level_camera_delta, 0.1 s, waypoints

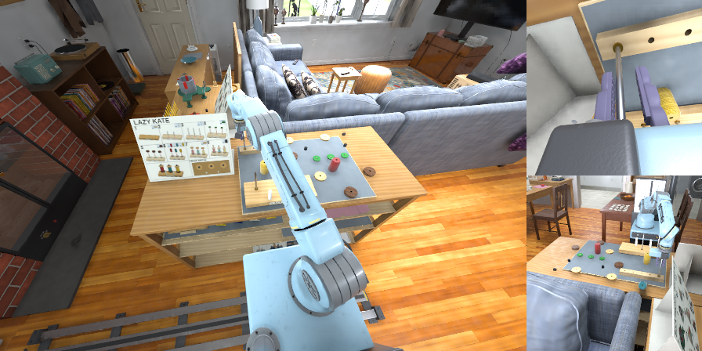R -108 597 721, 0 100 0, 99 0 14, 23. Base. Head -10 52. Camera 716, 0 79 62, 100 0 0

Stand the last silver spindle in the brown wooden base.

R502500500499501500500 B500501500 E499500
